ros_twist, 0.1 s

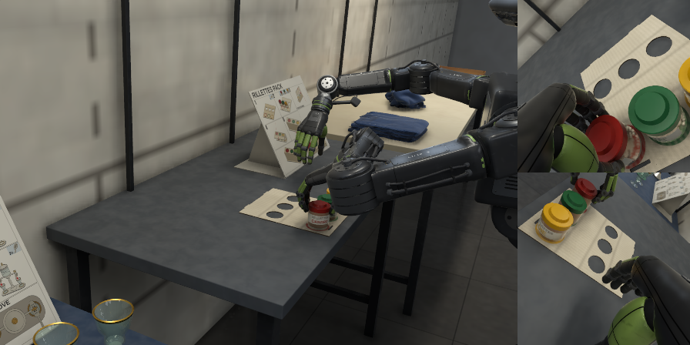R 547 -285 919, 0 0 -100, 13 99 0, 87, tips 15 -4 124, 21 97 125, 4 97 126, -12 98 121, -28 98 106. L 454 3 876, 1 1 -100, -99 11 -1, 51, tips 15 -13 124, 21 -79 126, 3 -79 125, -12 -72 121, -28 -75 109. Base. Camera 185 1273 1427, 31 -89 -34, -94 -35 5

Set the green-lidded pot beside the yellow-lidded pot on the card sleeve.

right_twist: {linear: {x: 0.000, y: 0.000, z: 0.000}, angular: {x: 0.00, y: 0.00, z: 0.00}}
right_gripper: {position: 0.087}
right_thumb: {thumb_x: 0.000, thumb_y: 0.000, thumb_z: 0.000}
right_index: {index_x: 0.000, index_y: 0.000, index_z: 0.000}
right_middle: {middle_x: 0.000, middle_y: 0.000, middle_z: 0.000}
right_ring: {ring_x: 0.000, ring_y: 0.000, ring_z: 0.000}
right_little: {little_x: 0.000, little_y: 0.000, little_z: 0.000}
left_twist: {linear: {x: 0.002, y: 0.004, z: -0.024}, angular: {x: 0.00, y: 0.00, z: 0.00}}
left_gripper: {position: 0.036}
left_thumb: {thumb_x: 0.000, thumb_y: 0.000, thumb_z: 0.000}
left_index: {index_x: 0.000, index_y: 0.000, index_z: 0.000}
left_middle: {middle_x: 0.000, middle_y: 0.000, middle_z: 0.000}
left_ring: {ring_x: 0.000, ring_y: 0.000, ring_z: 0.000}
left_little: {little_x: 0.000, little_y: 0.000, little_z: 0.000}
cmd_vel: {linear: {x: 0.000, y: 0.000}, angular: {z: 0.00}}
